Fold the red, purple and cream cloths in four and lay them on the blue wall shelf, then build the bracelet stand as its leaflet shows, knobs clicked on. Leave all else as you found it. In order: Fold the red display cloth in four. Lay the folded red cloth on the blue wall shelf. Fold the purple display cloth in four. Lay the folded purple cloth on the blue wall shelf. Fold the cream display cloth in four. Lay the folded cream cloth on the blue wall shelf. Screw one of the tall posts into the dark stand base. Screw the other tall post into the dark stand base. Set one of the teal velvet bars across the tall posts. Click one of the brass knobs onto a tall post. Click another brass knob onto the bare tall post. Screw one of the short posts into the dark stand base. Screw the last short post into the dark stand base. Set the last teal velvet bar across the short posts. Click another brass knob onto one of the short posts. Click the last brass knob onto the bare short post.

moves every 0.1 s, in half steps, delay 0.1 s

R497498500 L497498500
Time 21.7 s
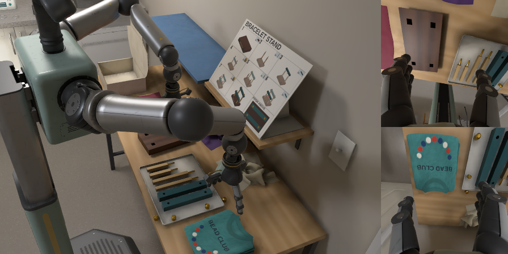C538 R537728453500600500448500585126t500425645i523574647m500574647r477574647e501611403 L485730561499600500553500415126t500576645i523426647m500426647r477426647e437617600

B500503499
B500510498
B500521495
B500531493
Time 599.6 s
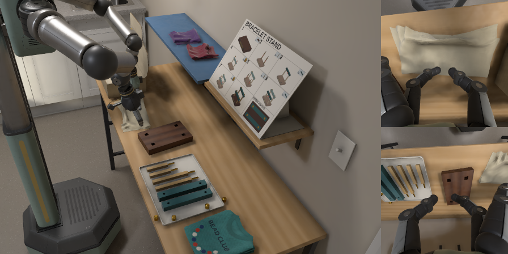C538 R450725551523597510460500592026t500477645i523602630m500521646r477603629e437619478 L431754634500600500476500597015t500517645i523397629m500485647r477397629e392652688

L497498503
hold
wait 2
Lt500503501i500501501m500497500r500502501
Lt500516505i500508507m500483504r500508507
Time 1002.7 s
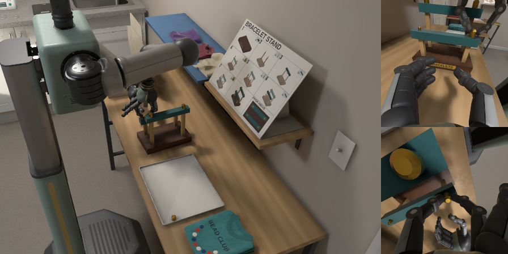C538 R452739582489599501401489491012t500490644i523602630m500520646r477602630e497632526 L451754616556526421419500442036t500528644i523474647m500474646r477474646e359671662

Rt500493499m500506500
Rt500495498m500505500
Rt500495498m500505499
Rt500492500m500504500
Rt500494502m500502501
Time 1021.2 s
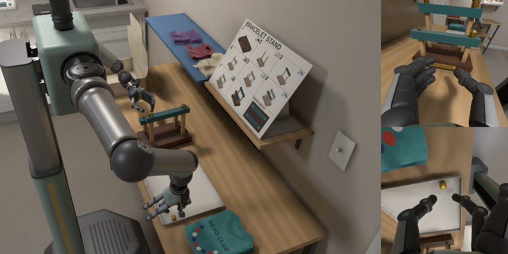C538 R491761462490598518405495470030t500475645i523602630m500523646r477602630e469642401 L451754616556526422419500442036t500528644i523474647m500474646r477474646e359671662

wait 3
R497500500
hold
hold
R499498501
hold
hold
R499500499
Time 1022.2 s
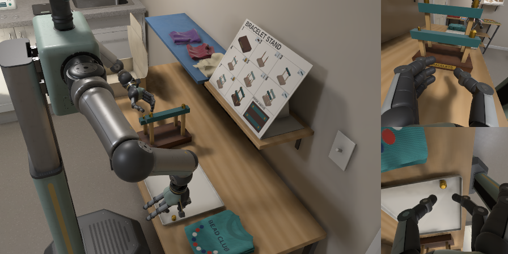C538 R491761463490598518405495470030t500475645i523602630m500523646r477602630e470642401 L451754615556526422419500442036t500528644i523474647m500474646r477474646e359671662

R500502497
R498506496500498500500
R500510494500496500500
R501514493500494500500
R501516493501494499500
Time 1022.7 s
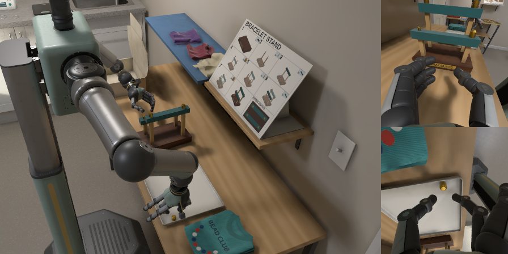C538 R492763462489598518405495469030t500475645i523602630m500523646r477602630e470642402 L451754615556526422419500442036t500528644i523474647m500474646r477474646e359671662

R498518496501496499500
R497518497500498500500e507508507
R499518499e507512507
R499518499
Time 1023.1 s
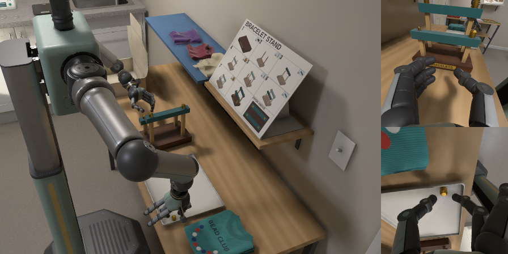C538 R492767461489598518406496466030t500475645i523602630m500523646r477602630e472643403 L451754615556526422419500442036t500528644i523474647m500474646r477474646e359671662

R500516500
R500512500
R500506500
R499504499
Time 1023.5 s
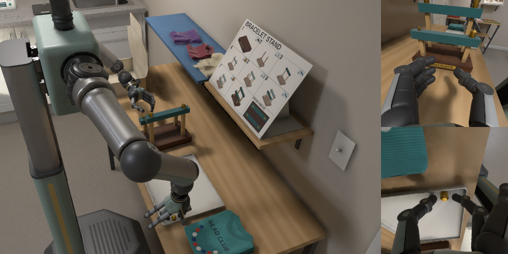C538 R492770461489598518406496465030t500475645i523602630m500523646r477602630e474645404 L451754616556526422419500442036t500528644i523474647m500474646r477474646e359671662

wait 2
Rt500500501
hold
Rt500501501
R499502499
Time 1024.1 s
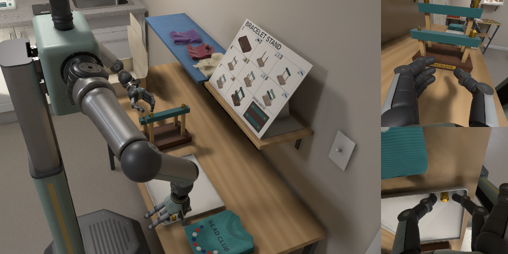C538 R492771461489598518406496466029t500476645i523602630m500523646r477602630e474645404 L451754616556526422419500442036t500528644i523474647m500474646r477474646e359671662

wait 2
Rt500501500m500496501
Rt500506500m500492498
Rt500512498m500491498
Rm500491497
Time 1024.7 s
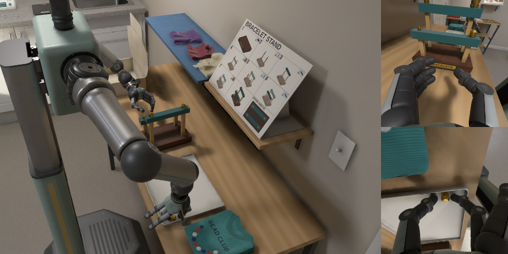C538 R492771461489598518406496466022t500478645i523602630m500518646r477602630e474645404 L451754616556526422419500442036t500528644i523474647m500474646r477474646e359671662

Rm500492498
Rt500506498m500492497
hold
Rm500492497
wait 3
R496496499
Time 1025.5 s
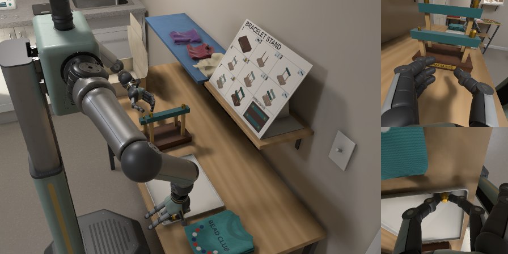C538 R492771461489598518406496466013t500484645i523602630m500515645r477602630e474645404 L451754616556526422419500442036t500528644i523474647m500474646r477474646e359671662

R496492499
R499488501
R499484501
R499482501
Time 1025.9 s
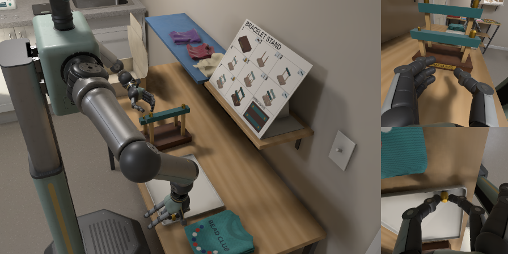C538 R492769461489598518406496466013t500484645i523602630m500515645r477602630e473645404 L451753615556526422419500442036t500528644i523474647m500474646r477474646e359671662

R499480501
R497480500
R497482500
R497486500
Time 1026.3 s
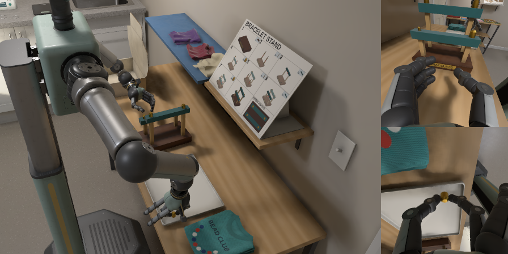C538 R492765461489598518406496466013t500484645i523602630m500515645r477602630e471644403 L451753616556526422419500442036t500528644i523474647m500474646r477474646e359671662

R500490500
R500494500
hold
hold
R499496504500502500500
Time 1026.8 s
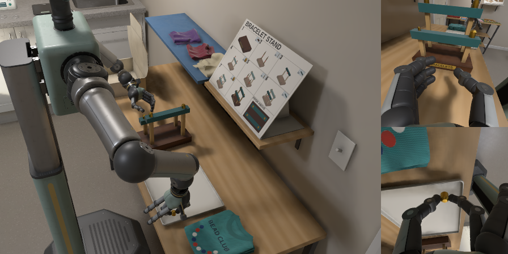C538 R492764461489598518406496466013t500484645i523602630m500515645r477602630e470643402 L451754616556526422419500442036t500528644i523474647m500474646r477474646e359671662

R500492511500504500500
R502484524500508500500
R505478535500514500500
R508472546500520500500
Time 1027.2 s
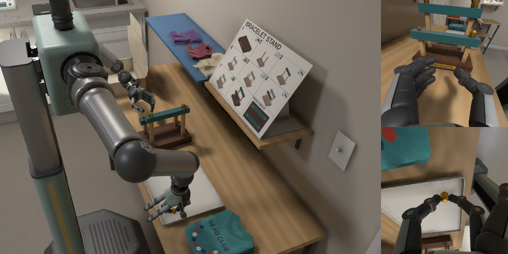C538 R492762464489598518405495469013t500484645i523602630m500515645r477602630e471643402 L451753615556526422419500442036t500528644i523474647m500474646r477474646e359671662

R507466556500524500500
R506462561500524500500
R508462562500524500500
R506462561500526500500
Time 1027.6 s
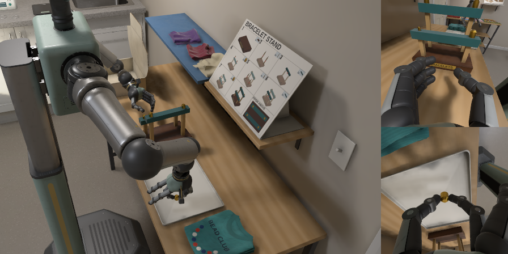C538 R494756476492598520401495485013t500484645i523602630m500515645r477602630e475643405 L451754616556526422419500442036t500528644i523474647m500474646r477474646e359671662

R503462561500526500500
R500462558500524500500e538492530
R496462557500524500500
R495460558500526500500
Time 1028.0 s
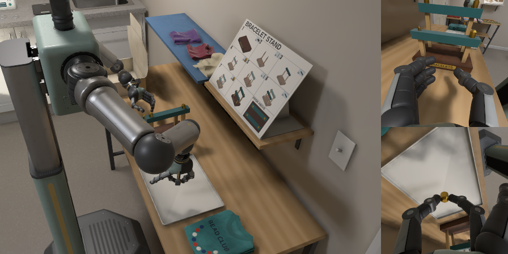C538 R496748489496598521400495504013t500484645i523602630m500515645r477602630e482643411 L451753616556526422419500442036t500528644i523474647m500474646r477474646e359671662

R493460557499528499500
R492458555500528497500
R489454556501528499500
R487450554500528500500
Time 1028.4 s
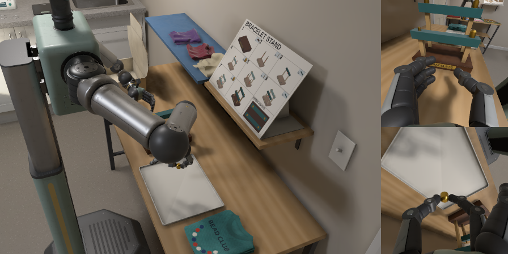C538 R495739502501598521403496524013t500484645i523602630m500515645r477602630e491641419 L451754616556526421419500442036t500528644i523474647m500474646r477474646e359671662

R487448554500528500500e546478559
R486448556500530500500e547470569
R486448556500530500500
R486450556500530500500
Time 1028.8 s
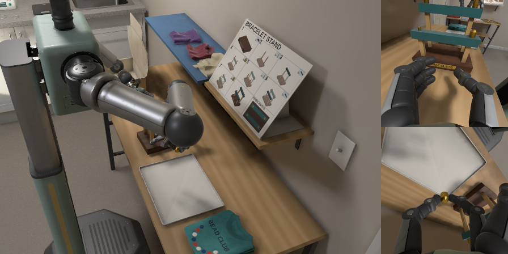C538 R492728515506598521410496544013t500484645i523602630m500515645r477602630e500637431 L451754616556526421419500442036t500528644i523474647m500474646r477474646e358671662

R485454557500530500500e538458588
R485458557500530500500e532442591
R483464556500528500500e523436596
R483470559501528499500e514436601
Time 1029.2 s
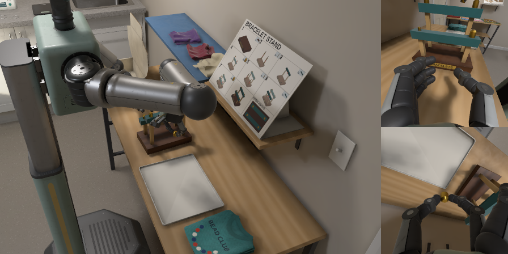C538 R489718528510598519422496562013t500484645i523602630m500515645r477602630e508627449 L451754616556526421419500442036t500528644i523474647m500474646r477474646e358671662

R483478559501528499500e509452599
R483486561500530500500e503456602
R483494561500530500500e497464602
R482498563501530499500e493478601
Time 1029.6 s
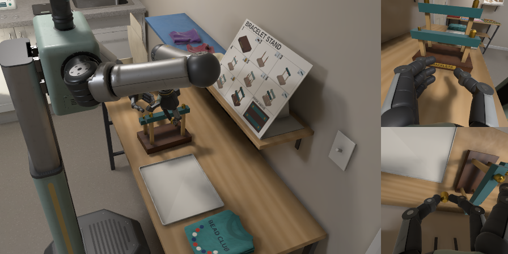C538 R485713541513598516437496577013t500484645i523602630m500515645r477602630e510615472 L451754616556526421419500442036t500528644i523474647m500474646r477474646e358671662

R478498570503532500500e485476604
R477498571503530500500e473470604
R477498571501530499500e472482600
R477498571501530499500e470496593
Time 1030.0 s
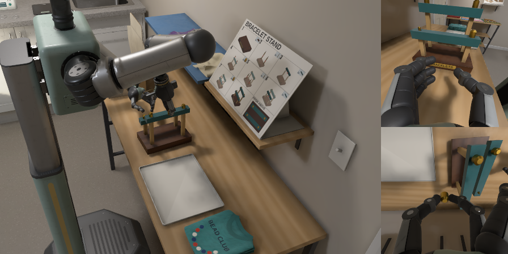C538 R481713557517598513456496590013t500484645i523602630m500515645r477602630e506609494 L451754616556526421419500442036t500528644i523474647m500474646r477474646e358671662

R477498571503530500500e463492589
R479498569503530500500e456482582
R484496567501530499500e457492578
R486498561501530499500e465510566
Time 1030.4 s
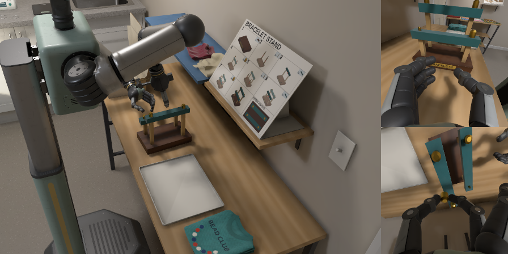C538 R476713573519598509478496597013t500484645i523602630m500515645r477602630e498606514 L451754616556526421419500442036t500528644i523474647m500474646r477474646e358671662

R489500558503528500500e473528557
R496510557503524500500
R506520555500520500500
R517536552500518500500
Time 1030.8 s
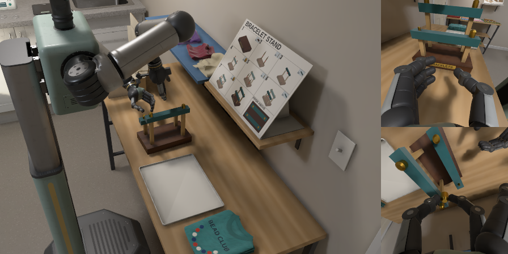C538 R474714587521598505499496600013t500484645i523602630m500515645r477602630e492610527 L450754616556526421419500442036t500528644i523474647m500474646r477474646e358671662

R526546549501516499500
R535550536501510499500
R538548524503506500500
R536540514
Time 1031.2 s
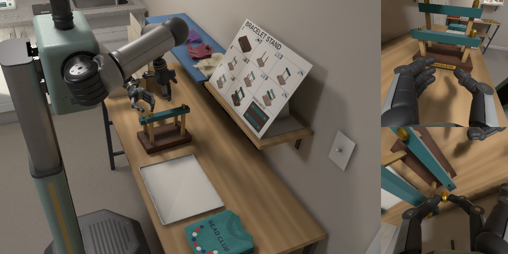C538 R479724597521598501511497599013t500484645i523602630m500515645r477602630e488619535 L451754616556526421419500442036t500528644i523474647m500474646r477474646e358671662

R530530509
R519520507
R510512504
hold
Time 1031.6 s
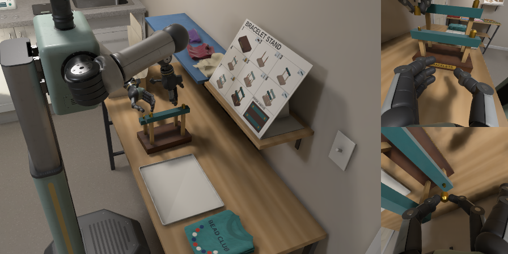C538 R486732600521598502512496599013t500484645i523602630m500515645r477602630e488625537 L451754616556526421419500442036t500528644i523474647m500474646r477474646e358671662

R500498497
hold
hold
hold
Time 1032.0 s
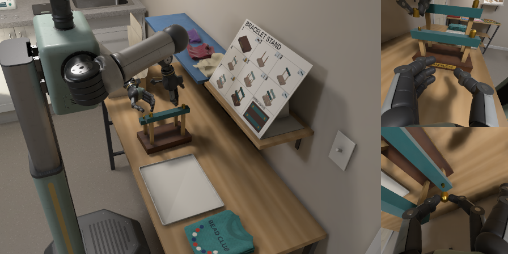C538 R487732601521598502512496599013t500484645i523602630m500515645r477602630e488625537 L450754616556526421419500442036t500528644i523474647m500474646r477474646e358671662

hold
R498498496
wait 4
R498500496
R498502496
R497504497
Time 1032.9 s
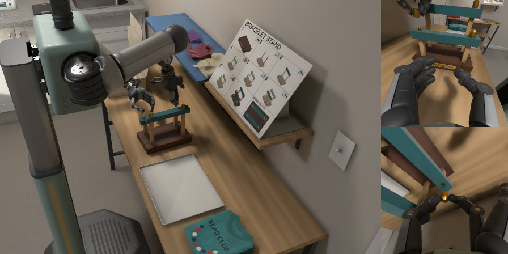C538 R487733600521598502512496599013t500484645i523602630m500515645r477602630e488625537 L451754616556526421419500442036t500528644i523474647m500474646r477474646e358671662

R497506497
R496508496
R496508496
R496508496
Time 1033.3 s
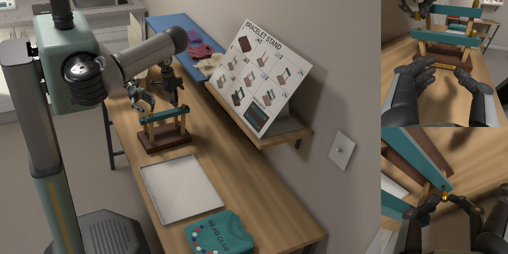C538 R486734600521598502512496599013t500484645i523602630m500515645r477602630e488627537 L451754616556526421419500442036t500528644i523474647m500474646r477474646e358671662

R497508497
R497506497
R497504497
R497504497
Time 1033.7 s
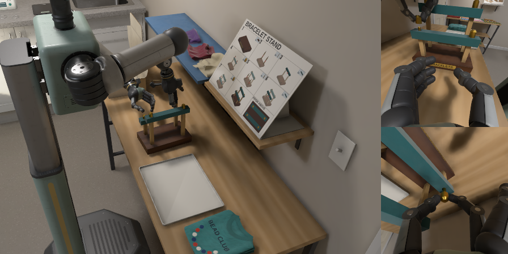C538 R486736600521598502512496599013t500484645i523602630m500515645r477602630e488628537 L451754616556526421419500442036t500528644i523474647m500474646r477474646e358671662

R497502497
R497500497
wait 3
R500500497
hold
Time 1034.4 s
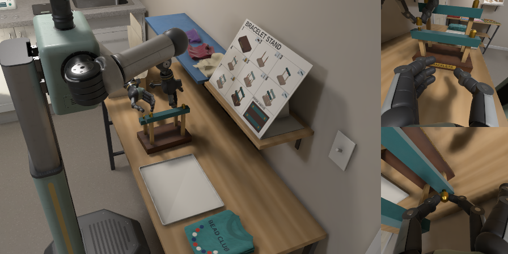C538 R485737600521598502512496599013t500484645i523602630m500515645r477602630e488629537 L451754616556526421419500442036t500528644i523474647m500474646r477474646e358671662

R500500497
R499502499
R499502499e492500509
R500502497
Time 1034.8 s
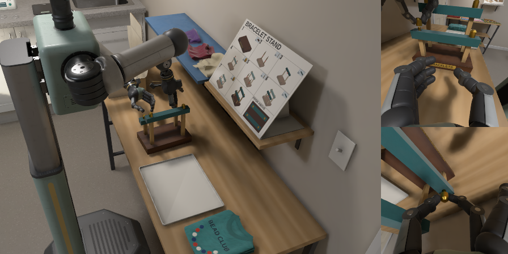C538 R485738600521598502512496599013t500484645i523602630m500515645r477602630e487629538 L451754616556526421419500442036t500528644i523474647m500474646r477474646e358671662

R500502497
R500504497
R500502497
R498502496
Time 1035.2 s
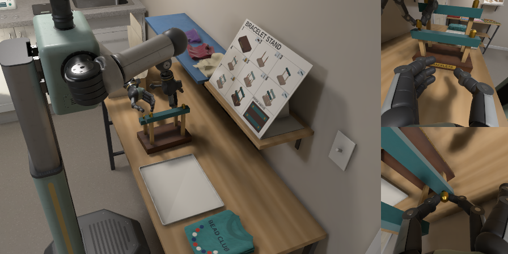C538 R485739601521598502512496599013t500484645i523602630m500515645r477602630e487629538 L450754616556526421419500442036t500528644i523474647m500474646r477474646e358671662

R498502496
R498504496
R500504497
hold
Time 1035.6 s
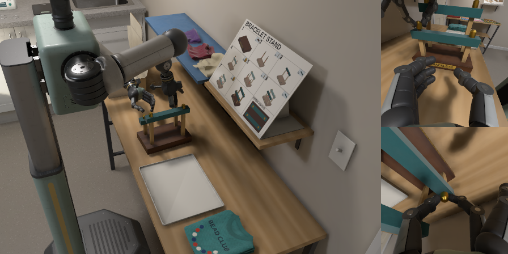C538 R485740600521598502512496599013t500484645i523602630m500515645r477602630e487630538 L451754616556526421419500442036t500528644i523474647m500474646r477474646e358671662

R499500499
R497500497
hold
hold
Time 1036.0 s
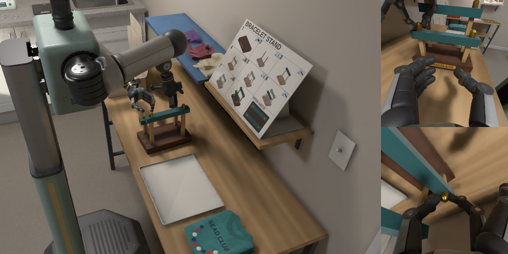C538 R485741600521598502512496599013t500484645i523602630m500515645r477602630e487630538 L451754616556526421419500442036t500528644i523474647m500474646r477474646e358671662

R500498497
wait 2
Rt500494500m500505500
Rt500491500m500504499
Rt500492499m500504499
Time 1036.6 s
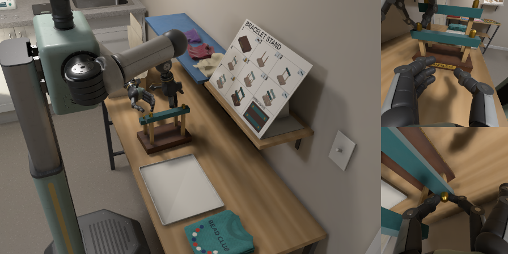C538 R486741600521598502512496599015t500483645i523602630m500516645r477602630e487630538 L451754616556526421419500442036t500528644i523474647m500474646r477474646e358671662

Rt500495500m500506500
Rt500499500m500503502
Rt500501501m500501502
hold
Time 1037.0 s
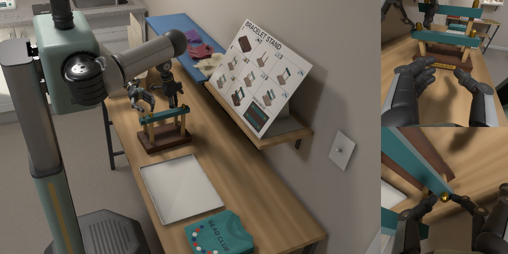C538 R486741600521598502512496599028t500476644i523602630m500522646r477602630e487630538 L451754616556526421419500442036t500528644i523474647m500474646r477474646e358671662

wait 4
R498496496
R498492496
R497488497501500499500
R497484497503500500500
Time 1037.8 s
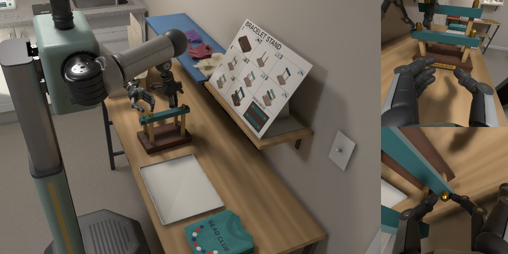C538 R486740600521598502512495599026t500477645i523602630m500521646r477602630e487630538 L451754616556526421419500442036t500528644i523474647m500474646r477474646e358671662

R497484497503500500500
R500484497503500500500
R499488499
R499490499503500500500
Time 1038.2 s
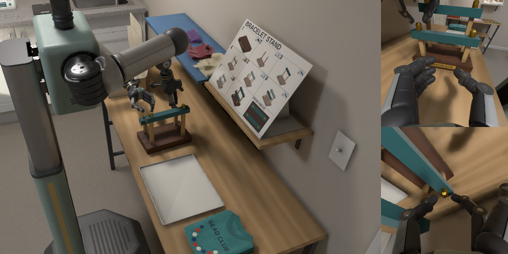C538 R485737600521598504512494599026t500477645i523602630m500521646r477602630e488628537 L451754616556526421419500442036t500528644i523474647m500474646r477474646e358671662

R497494497
hold
hold
hold
Rt500513500m500487500
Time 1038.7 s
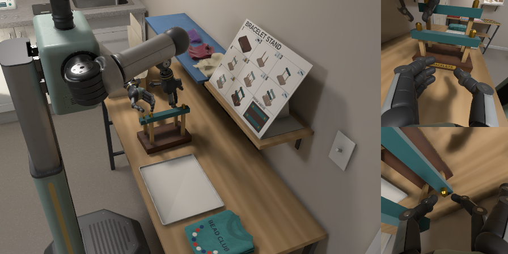C538 R485736601521598505512493599026t500477645i523602630m500521646r477602630e489627536 L451754616556526421419500442036t500528644i523474647m500474646r477474646e358671662

hold
Rm500487499
hold
hold
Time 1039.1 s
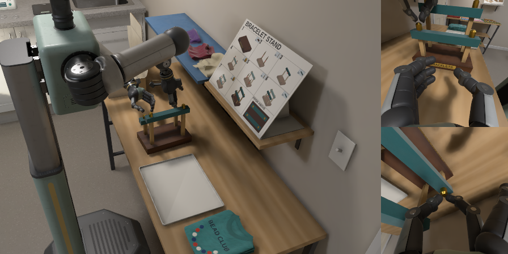C538 R485736601521598505512493599002t500488645i523602630m500508646r477602630e489627536 L451754616556526421419500442036t500528644i523474647m500474646r477474646e358671662

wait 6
R500500497
R500502500
R499502499
R499504499
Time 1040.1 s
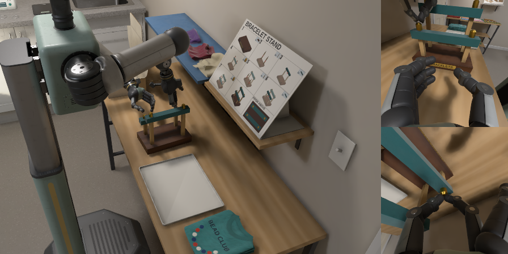C538 R485736601521598505512493599000t500490645i523602630m500506646r477602630e488628536 L451754616556526421419500442036t500528644i523474647m500474646r477474646e358671662

R500504497
R500504497t500501500
R500506497e501522501
R500508497t500502499e503526500
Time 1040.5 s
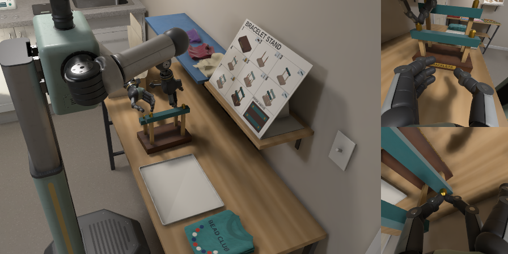C538 R485737601521598505512493599000t500490645i523602630m500507646r477602630e488628537 L450754616556526421419500442036t500528644i523474647m500474646r477474646e358671662

R498510496m500498499e500522503
R498512496
R498514496m500496499
R498516496t500501500m500494499
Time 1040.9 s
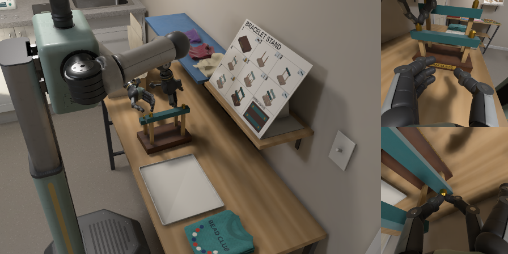C538 R485737601522597505512492599000t500491644i523602630m500508645r477602630e489631536 L450753616556526422419500442036t500528644i523474647m500474646r477474646e359671662

R498516496
R498516496
R498516496t500500501m500498500
Rt500501501
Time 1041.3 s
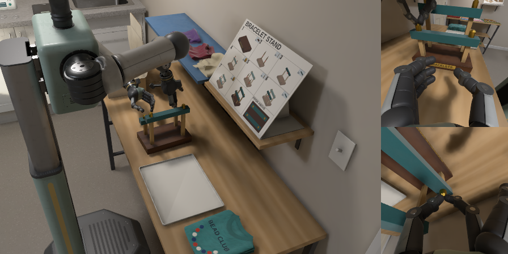C538 R485738601522597505512492599000t500490645i523602630m500507645r477602630e489631536 L450754616556526422419500442036t500528644i523474647m500474646r477474646e359671662

Rm500497501
Rt500502501m500496501
Rm500495501
R500518494t500503500m500495500
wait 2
R498520496
R498522496
R498524496
hold
